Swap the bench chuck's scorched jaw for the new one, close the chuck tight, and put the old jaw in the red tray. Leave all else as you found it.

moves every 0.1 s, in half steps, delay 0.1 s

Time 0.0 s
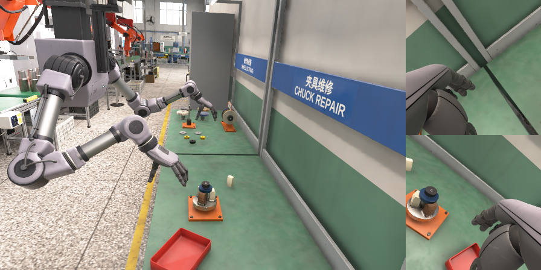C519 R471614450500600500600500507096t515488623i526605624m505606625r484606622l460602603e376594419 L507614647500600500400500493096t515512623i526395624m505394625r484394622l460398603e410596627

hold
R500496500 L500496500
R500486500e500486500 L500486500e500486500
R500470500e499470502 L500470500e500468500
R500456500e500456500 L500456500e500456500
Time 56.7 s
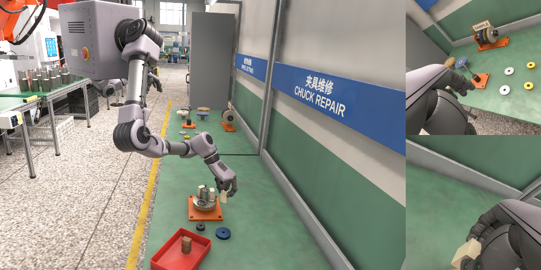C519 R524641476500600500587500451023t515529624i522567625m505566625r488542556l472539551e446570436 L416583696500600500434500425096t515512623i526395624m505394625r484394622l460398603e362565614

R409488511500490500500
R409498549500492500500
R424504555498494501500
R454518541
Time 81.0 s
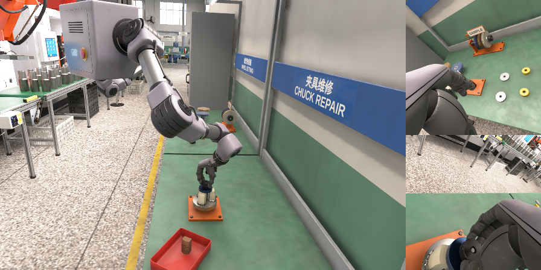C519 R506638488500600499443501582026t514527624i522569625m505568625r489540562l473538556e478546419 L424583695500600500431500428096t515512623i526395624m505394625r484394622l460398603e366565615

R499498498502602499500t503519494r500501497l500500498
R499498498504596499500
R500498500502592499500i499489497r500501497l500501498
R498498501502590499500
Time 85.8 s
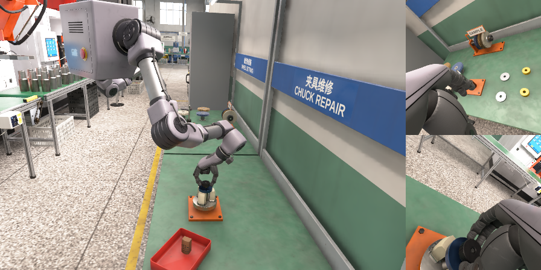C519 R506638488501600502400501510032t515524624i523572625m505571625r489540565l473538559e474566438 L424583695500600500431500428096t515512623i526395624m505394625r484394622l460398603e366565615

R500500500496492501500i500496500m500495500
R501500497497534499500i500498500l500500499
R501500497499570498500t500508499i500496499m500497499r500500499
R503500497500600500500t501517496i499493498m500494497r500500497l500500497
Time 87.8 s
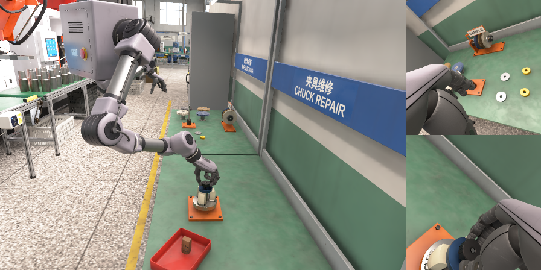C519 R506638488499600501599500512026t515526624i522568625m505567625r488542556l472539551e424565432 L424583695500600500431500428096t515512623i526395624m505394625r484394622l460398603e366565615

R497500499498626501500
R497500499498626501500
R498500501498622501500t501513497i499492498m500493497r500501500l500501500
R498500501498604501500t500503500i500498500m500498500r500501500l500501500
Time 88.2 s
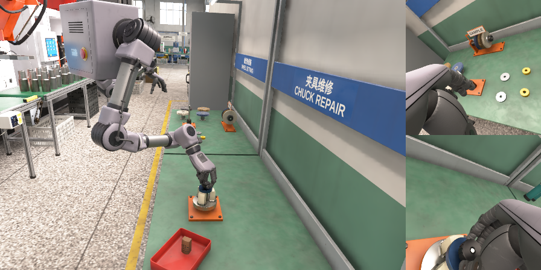C519 R506638488500600501571501430026t516526624i522567625m505567625r488542556l472539551e423578457 L424583695500600500431500428096t515512623i526395624m505394625r484394622l460398603e366565615

R498500501498582501500t500499500i500501500m500501500r500499500l500499500
R497500499499542503500r500499500l500499500
R499500498499502503500t500499500i500501500m500501500
R499500498499460503500
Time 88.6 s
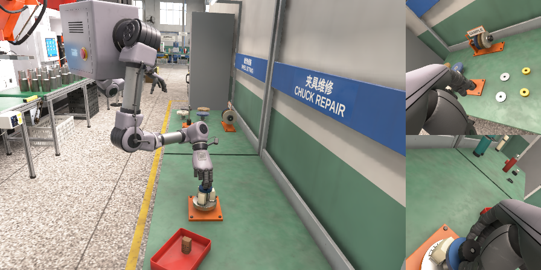C519 R506638488501600500522500402030t515524625i522569626m505569626r488542556l472539551e433583466 L424583695500600500431500428096t515512623i526395624m505394625r484394622l460398603e366565615

R498500501500426500500t500497500i500504500m500503500
R497502499500398500500t500495500i500505500m500505500r500499504l500499503
R499500498500382500500t500496500r500499505l500499505
R501498497501376497500i500501500r500500507
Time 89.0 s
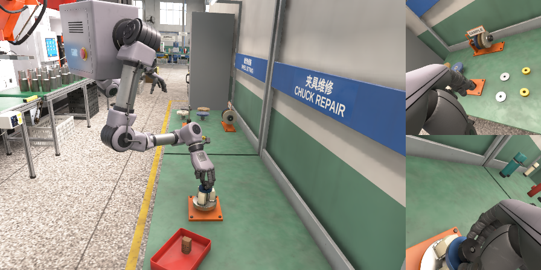C519 R506639488499600500562500422036t516521625i523573626m505571626r488541557l473539552e425579460 L424583695500600500431500428096t515512623i526395624m505394625r484394622l460398603e366565615

R501498497502374499500r500499506l500499505
R499498498502372499500
R500498500502372499500r500499503
R500498500504376499500t499500500l500500501
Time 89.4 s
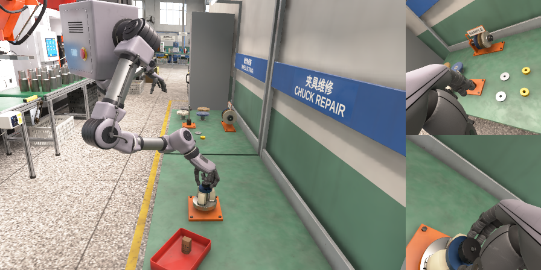C519 R506639488499600499600501499040t516519625i523574626m505574626r489540565l473537558e422568436 L424583695500600500431500428096t515512623i526395624m505394625r484394622l460398603e366565615

R502496499504378499500
R502496499502390499500
R503496501502400499500
R501498502503404501500
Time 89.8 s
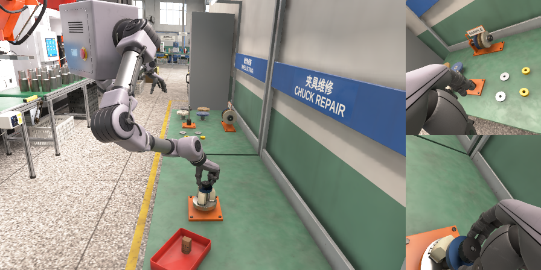C519 R506638487500600499567501574040t515519625i523574626m505574626r489540566l473537559e441553416 L424583695500600500431500428096t515512623i526395624m505394625r484394622l460398603e366565615

R503498501503408501500
R503498501501410502500
R503498501500408500500
R503496501501398502500
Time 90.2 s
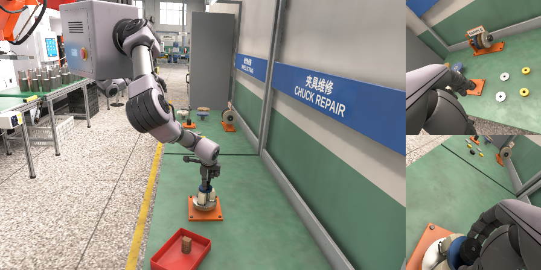C519 R506639488500600499508501600040t515519625i523574626m505574626r489540566l473537559e467542411 L424583695500600500431500428096t515512623i526395624m505394625r484394622l460398603e366565615

R501496504501394502500
R500496504501384502500
R499498503501376502500t500501500i500499500m500499500
R501498502501374502500t501506499i500496499m500497499r500501499
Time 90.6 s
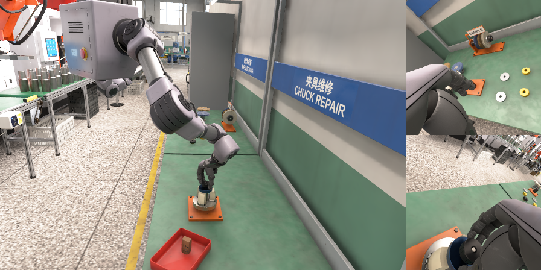C519 R506639488501600500437501578040t515519625i523574626m505574626r489540566l473537559e478548420 L424583695500600500431500428096t515512623i526395624m505394625r484394622l460398603e366565615

R501498504499380503500t500502500i500498500m500498500r500501500
R501498504498394501500t500504500i500496500m500496500
R501498502498422501500t500504500i500496500m500495500
R500498500498458501500i499495500m500495500
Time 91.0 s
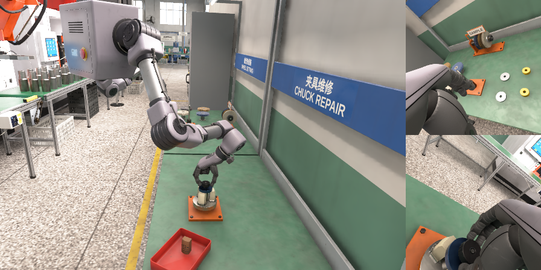C519 R506638488500600501400500506034t515522624i523571625m505571626r489541566l473537559e474567439 L424583695500600500431500428096t515512623i526395624m505394625r484394622l460398603e366565615

Rt500502500i500499500m500499500
Rt500510498i500495499m500496499r500500498l500500499
Rt501519495i499492498m500493497r500500497l500500497
R500500500499512498500t501522494i499490497m500491496
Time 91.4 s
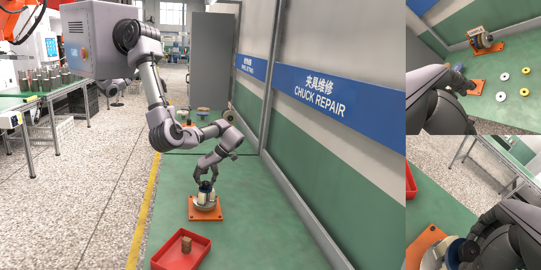C519 R506638488500600501401500488029t515524625i522569626m505568626r489541566l473537559e471572445 L424583695500600500431500428096t515512623i526395624m505394625r484394622l460398603e366565615

R500502500500542500500i499490497m500491496r500500497l500500497
R499500498500576500500t502522494i499488497m500489496r500500497l500500498
R501500497500604500500m500490497l500500498
R499500498500620500500r500500497l500501498
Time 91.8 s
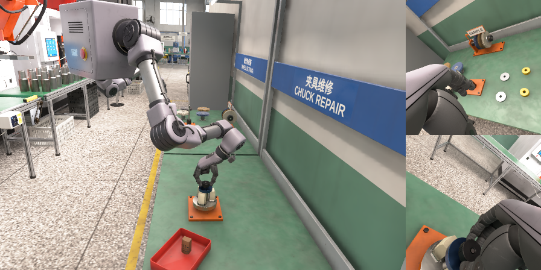C519 R506638488500600500401500516027t514526624i522568625m505567625r489541562l473537555e474566437 L424583695500600500431500428096t515512623i526395624m505394625r484394622l460398603e366565615

R501500497502626499500
R501500497502624499500t504521494m500489496r500501497l500501498
R501502497502616499500
R501502497502608499500
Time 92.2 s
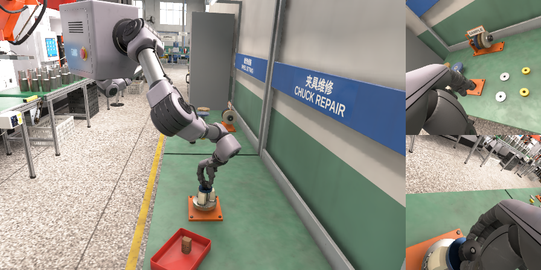C519 R506638488500600499448501585027t514526624i522568626m505568625r488541558l473538553e478545418 L424583695500600500431500428096t515512623i526395624m505394625r484394622l460398603e366565615

R499502496502600499500r500501498l500501499
R499500498501592497500
R497500499501590497500
R497502499501592497500
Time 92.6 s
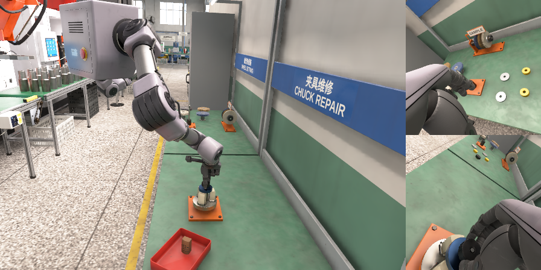C519 R506638488499600500517501599027t516526624i522568626m505567625r488542556l472539552e465543411 L424583695500600500431500428096t515512623i526395624m505394625r484394622l460398603e366565615

R497502499499592498500
R497502499499598498500
R497502499499610498500
R497502499497620499500
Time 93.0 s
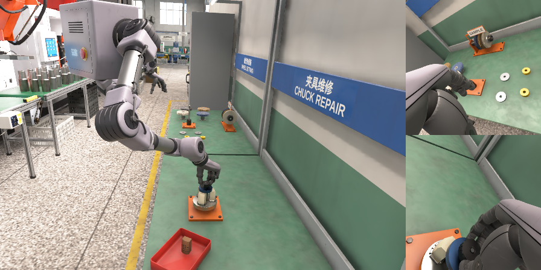C519 R506638488499600500574500567027t515526624i522568626m505567625r488542556l472539552e439555417 L424583695500600500431500428096t515512623i526395624m505394625r484394622l460398603e366565615

R498502501497624499500
R500502500497626499500
R499502498497626499500
R500502500498626501500
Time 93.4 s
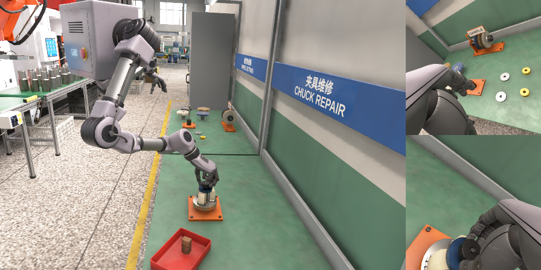C519 R506638488500600501599501486026t516526624i522568626m505567625r488542556l472539552e421569439 L424583695500600500431500428096t515512623i526395624m505394625r484394622l460398603e366565615

R500502500498624501500t501521494m500490497r500501500l500501499
R498500501498618501500t500512497i499493498m500495498
R498500501496604501500t500502500i500499500m500499500r500499500l500499500
R498500501496576501500t501500500i500501500m500501500r500499500l500499501
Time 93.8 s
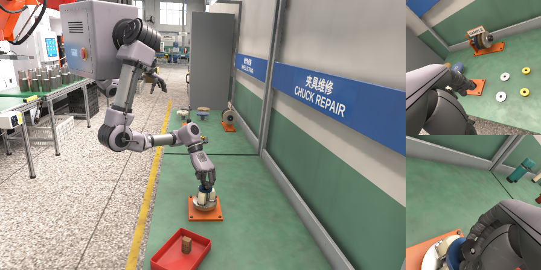C519 R506638488501600502553501415027t515526624i522568625m505567625r488543555l472540551e427580461 L424583695500600500431500428096t515512623i526395624m505394625r484394622l460398603e366565615

R498500501499540503500t501500500i500501500
R497502499499496503500t501500500i500501500
R499502498498454501500t501499500i500501500m500501500
R499502498500420500500t501496500i500504500m500504500
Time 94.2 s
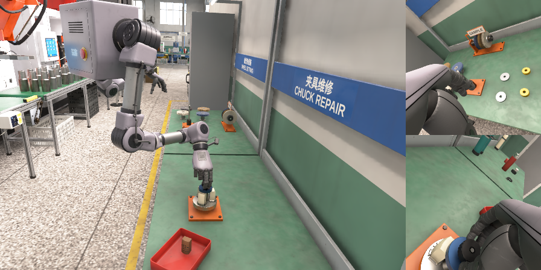C519 R506638488500600501524500403031t515524625i523570626m505569625r488542556l472539552e433582466 L424583695500600500431500428096t515512623i526395624m505394625r484394622l460398603e366565615

R497500499500396500500t500494500i500505500m500506500r500499505l500499503
R499498498499382498500t500496500i500503500m500504500r500498507l500499505
R499498498499376498500t499499500r500498508
R499498498502372499500r500499505l500499504
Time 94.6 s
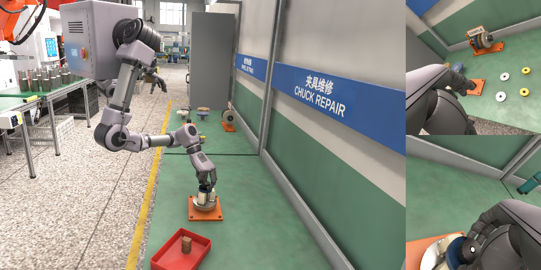C519 R506639488499600500580500440040t516519625i523574626m505574625r488541560l473538554e422577454 L424583695500600500431500428096t515512623i526395624m505394625r484394622l460398603e366565615

R499498498502374499500r500500503l500499503
R499498498502372499500r500500502
R499498498502372499500
R502496499502380499500
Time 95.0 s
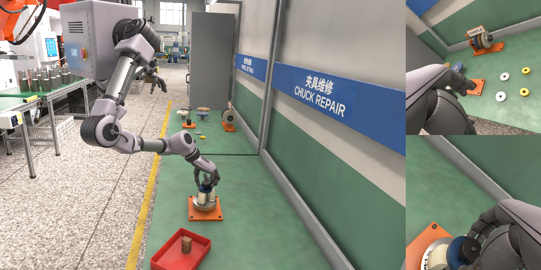C519 R505639488500600499597501526040t515519625i523574626m505574625r489540565l473537559e426563429 L424583695500600500431500428096t515512623i526395624m505394625r484394622l460398603e366565615

R504498500503392501500
R503498501503404501500
R502498499503408501500
R502498499500410500500
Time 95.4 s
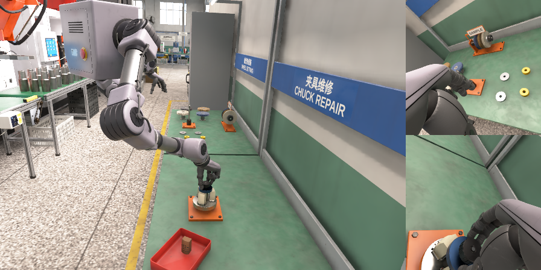C519 R506639488500600499550500586040t515519625i523574626m505574625r489540566l473537559e449550413 L424583695500600500431500428096t515512623i526395624m505394625r484394622l460398603e366565615

R504498500500410500500
R501500502501404502500
R501498502501398502500
R501496502501390502500
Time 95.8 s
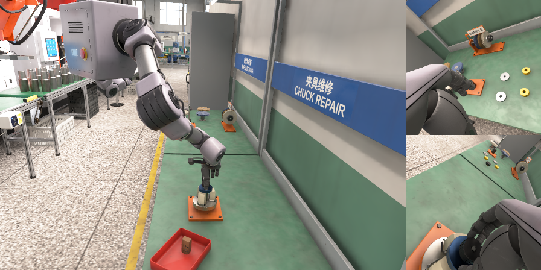C519 R506639487501600499488501599040t515519625i523574626m505574625r489540566l473537559e473541413 L424583695500600500431500428096t515512623i526395624m505394625r484394622l460398603e366565615

R501496504499382503500
R500498504499376503500t500502500i500498500m500499500
R499500503499374503500t500507499i500496499m500497499r500500499
R498498501499382503500t500502500i500498500m500498500r500501500
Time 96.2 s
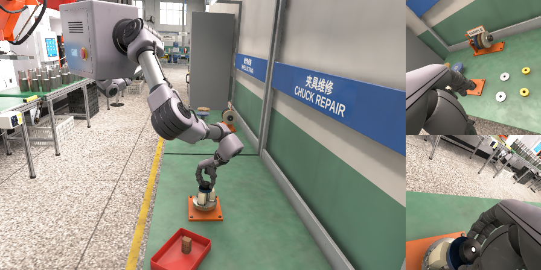C519 R506639488501600500419501559039t515520625i523574626m505574625r489540566l473537559e477554425 L424583695500600500431500428096t515512623i526395624m505394625r484394622l460398603e366565615

R501498502498398501500t500504500i500496500m500496500r500500501
R501498502496430501500t500499500i500496500m500496500r500500501
R501498502496468501500i499494500m500495500
R500500500498508501500i500498500m500495500
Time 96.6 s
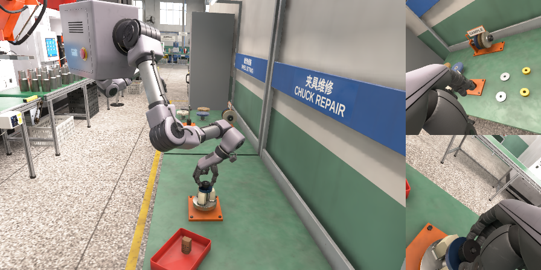C519 R506639488500600501400500493031t515524625i522569626m505570625r489540566l473537559e472571443 L424583695500600500431500428096t515512623i526395624m505394625r484394622l460398603e366565615

R501500497497548499500t500506499i500497499m500499499r500500499
R501500497499582498500t501515497i500494498m500496498r500500497l500501498
R502500499500608500500t502522494i499490497m500492496l500500497
R501498497503622501500m500490496r500500497
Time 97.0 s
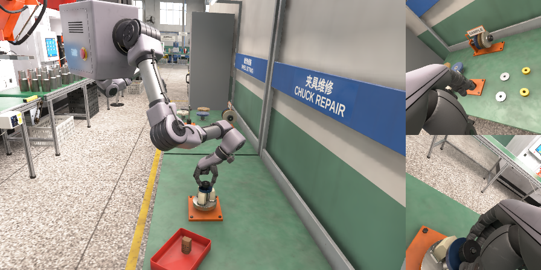C519 R506639488501600499402501519028t514525624i522568625m505568625r489540565l473538559e474565436 L424583695500600500431500428096t515512623i526395624m505394625r484394622l460398603e366565615

R502498499503624501500t503520494i499489497m500489496r500500497l500500498
R501498497502622499500r500500497l500500498
R501498497502614499500i499488497r500500497l500500498
R501500497502608499500r500501497l500501498
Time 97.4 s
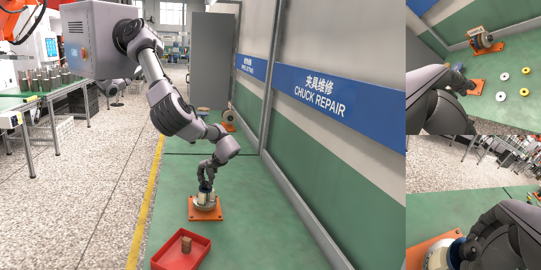C519 R506639488500600499451501587026t515527624i522568625m505568625r489540561l473538555e478545418 L424583695500600500431500428096t515512623i526395624m505394625r484394622l460398603e366565615

R499498498502600499500
R499498498501592497500t502519495r500501497l500501498
R499498498501590497500
R499498498499592498500
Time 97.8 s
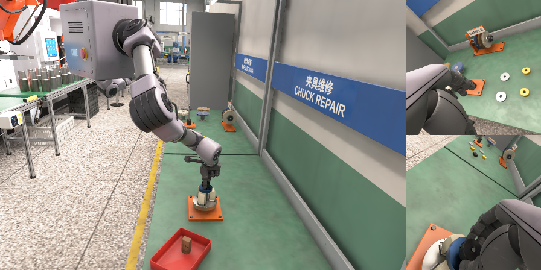C519 R506639488499600500520500598026t515527624i522568625m505568625r488541558l473539553e463544411 L424583695500600500431500428096t515512623i526395624m505394625r484394622l460398603e366565615

R499500498499592498500r500501499l500501499
R498500501499602498500
R499500498499614498500
R499500498499622498500
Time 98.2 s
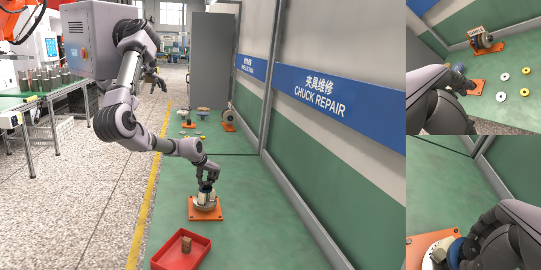C519 R506639488499600500577501563026t515527624i522568625m505568625r488542556l472540552e438556419 L424583695500600500431500428096t515512623i526395624m505394625r484394622l460398603e366565615

R499500498499626498500
R499500498497626499500
R500500500498626501500
R500500500498624501500t500517495i499489497m500491497r500501500l500501499
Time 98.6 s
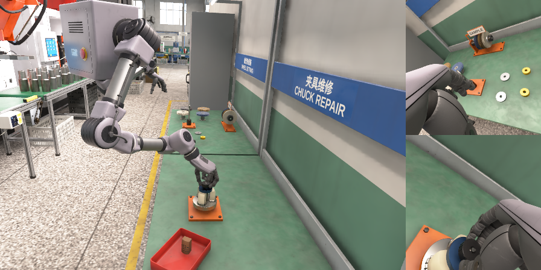C519 R506639488500600501598500480026t516527624i522568625m505567625r488542556l472540551e421570441 L424583695500600500431500428096t515512623i526395624m505394625r484394622l460398603e366565615

R499500498498622501500t501519495i499488497
R500500500498616501500t500509498i500495499m500496499
R499500498498598501500t501500500i500501500m500499500r500499500l500499501
R497498499499566503500t501500500m500501500
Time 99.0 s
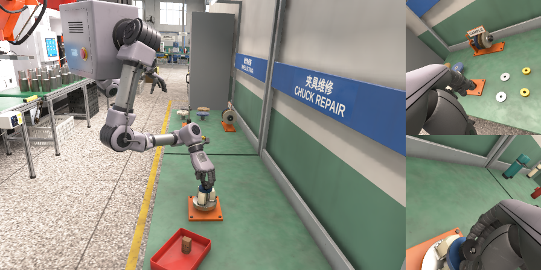C519 R506639488501600501548501412027t515526624i522568625m505567625r488543556l472541551e428581462 L424583695500600500431500428096t515512623i526395624m505394625r484394622l460398603e366565615

R497500499499528503500t501500500i500501500
R499500498t500500499i500501500m500501500
R500500500498500501500t500499500i500501500m500502500
Rt500495500i500505500m500505500r500500501l500500501
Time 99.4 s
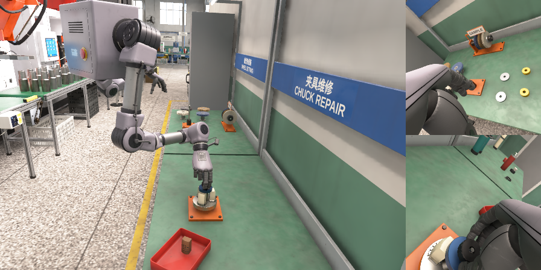C519 R506639488500600500521500402031t516524624i523570626m505569625r488542556l472540552e434583466 L424583695500600500431500428096t515512623i526395624m505394625r484394622l460398603e366565615

R500500500500500500500t500495500i500504500r500499505l500499504
Rt500497500r500498506l500499505
Rr500498506l500499505
R500500500500478500500r500499505l500499504
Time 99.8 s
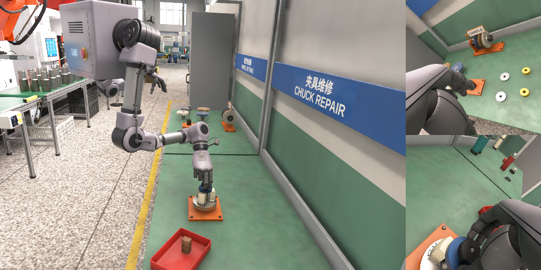C519 R506639488500600500520500402040t516519624i523574626m505573625r488541560l473539555e434583467 L424583695500600500431500428096t515512623i526395624m505394625r484394622l460398603e366565615

R500500500500446500500t499500500r500500504
R497500499500414500500
R499500498500390500500
R499500498502380499500
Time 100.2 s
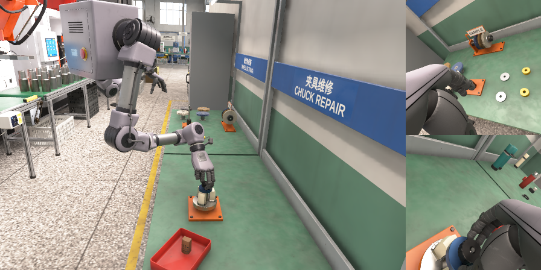C519 R506639488500600500552500415040t515519624i523574626m505574625r489540566l473538559e427580462 L424583695500600500431500428096t515512623i526395624m505394625r484394622l460398603e366565615

R499500498502376499500
R499500498502376499500
R499498498502374499500
R501498497502372499500
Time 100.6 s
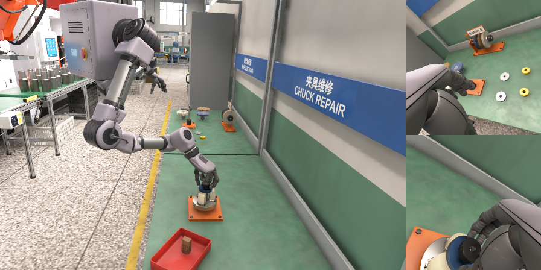C519 R506639488499600499599501484040t515519624i523574626m505574625r489540566l473538559e421570441 L424583695500600500431500428096t515512623i526395624m505394625r484394622l460398603e366565615

R502498499504374499500
R503496501504382499500
R502496499502394499500
R502498499503402501500
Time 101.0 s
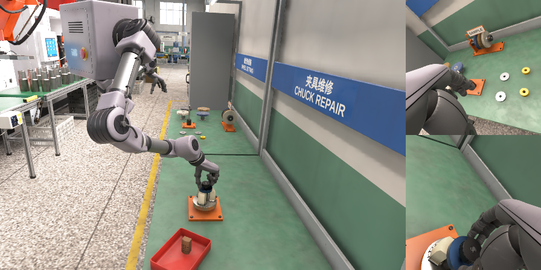C519 R506639488500600499575500566040t515519624i523574626m505574625r489540566l473538559e438556418 L424583695500600500431500428096t515512623i526395624m505394625r484394622l460398603e366565615

R502500499501408502500
R503498501501410502500
R503500501501408502500
R503498501501406502500
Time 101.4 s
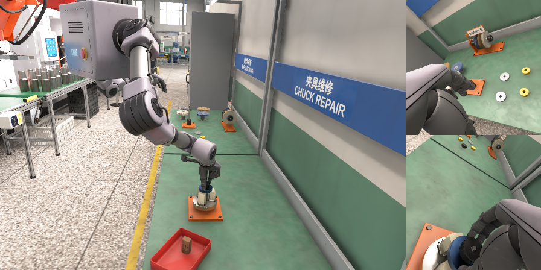C519 R506639488501600499517500599040t515519624i523574626m505574625r489540566l473538559e463544411 L424583695500600500431500428096t515512623i526395624m505394625r484394622l460398603e366565615

R501496502501398502500
R500496504501390502500
R501498504501378502500t500501500i500498500
R501498502499378503500t500502500
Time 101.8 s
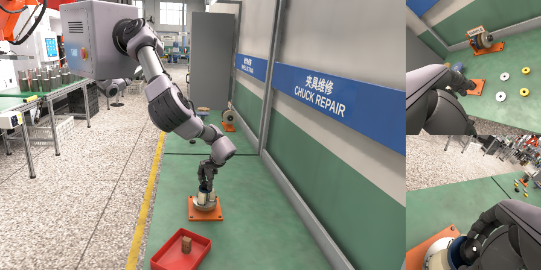C519 R506639488501600500448501585040t515519624i523574626m505574625r489540566l473538559e478545418 L424583695500600500431500428096t515512623i526395624m505394625r484394622l460398603e366565615

R501498502498376501500t501509499i500495499m500496499r500500499
R501498502496384501500t500502500i500497500m500498500r500500501
R499498503496402501500t500503500i500495500m500496500
R499498503496434501500t500498500i500496500m500496500r500500501
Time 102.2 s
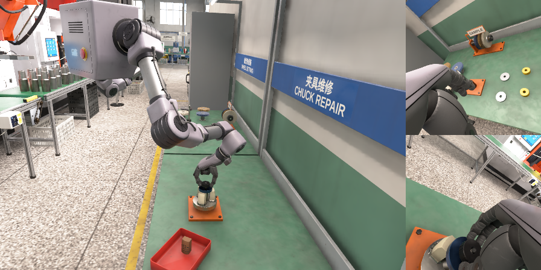C519 R506639488501600501401501517032t515524624i523570625m505571625r489540566l473538559e475565436 L424583695500600500431500428096t515512623i526395624m505394625r484394622l460398603e366565615

R500498500496474501500i500495500m500496500
R502500499498518501500i500499500m500496500
R504500499498556501500t500507499i500496499m500498500r500500499
R503500497500590500500t502522495i499489497m500492497r500500497l500500498
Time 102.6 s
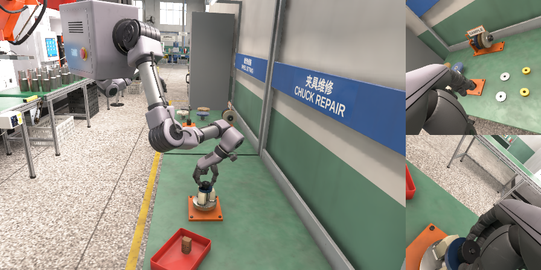C519 R506639488500600500400500494031t515522624i522568626m505567625r489540567l473538559e472571444 L424583695500600500431500428096t515512623i526395624m505394625r484394622l460398603e366565615

R501498497500612500500t503535487i499482494m500485493
R501498497500626500500t504537485i498479493m500482492r500500497l500500497
R500498500502626499500t505537484i498478492m500480491r500500497
R502498499502620499500t506535486m500481492r500500497l500500498
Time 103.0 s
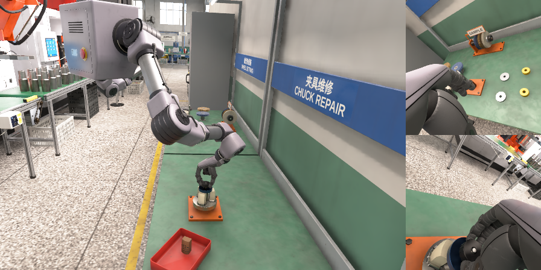C519 R506639488500600499422501562025t514527624i522567625m505567625r489540563l473538557e477554425 L424583695500600500431500428096t515512623i526395624m505394625r484394622l460398603e366565615

R501500497502610499500t505533487i498480493m500482492r500500497l500500498
R501500497502604499500t505528490i499483495m500485495r500500497l500500498
R501498497502598499500t504525491i499484495m500487495l500501498
R499498498502592499500t503522493i499486496r500501497l500501498
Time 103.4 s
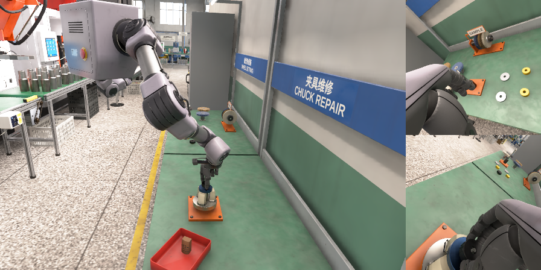C519 R506639488500600499491501600025t515527624i522567625m505567625r489540559l473538554e472541413 L424583695500600500431500428096t515512623i526395624m505394625r484394622l460398603e366565615

R499500498501592497500t502520494i499486496m500488495l500501498
R499500498499592498500t502519495m500488496
R499500498499594498500t502518495m500489496r500501499l500501499
R499500498499604498500t502519494r500502499
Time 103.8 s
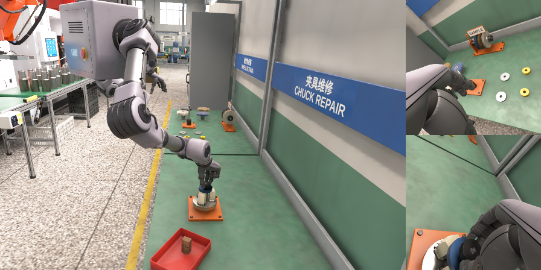C519 R506639488499600500546500589026t515527624i522568626m505567625r488541557l473539552e448550414 L424583695500600500431500428096t515512623i526395624m505394625r484394622l460398603e366565615

R499500498499618498500t502521494m500488496l500501499
R499500498499626498500t502524492i499484495m500487495
R499500498499624498500t503525492i499483495m500486495
R499500498500624500500
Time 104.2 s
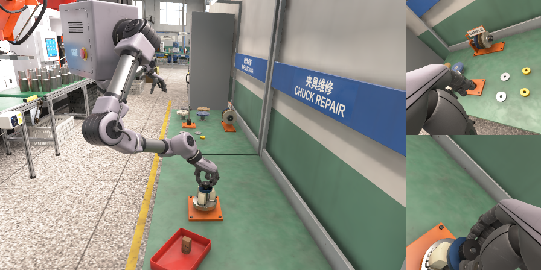C519 R506639488499600500598500521026t515526624i522568626m505567625r488543556l472540551e426564430 L424583695500600500431500428096t515512623i526395624m505394625r484394622l460398603e366565615

R499500498498626501500
R499500496498626501500t504524492i499485496
R497500497498624501500t505523493i499486496m500488495
R497500499498612501500t504522493i499487496
